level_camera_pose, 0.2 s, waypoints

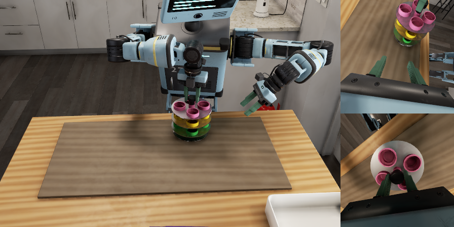R 84 741 1175, 0 100 1, 96 0 -28, 34. L 300 764 1140, -67 74 -3, -5 -1 100, 58. Base. Camera 920, 0 57 82, 100 1 0
R521685544500600501596500472034 L575691535433574497495499600058 B500500500

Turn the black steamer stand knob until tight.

R521685544499600501570502429000
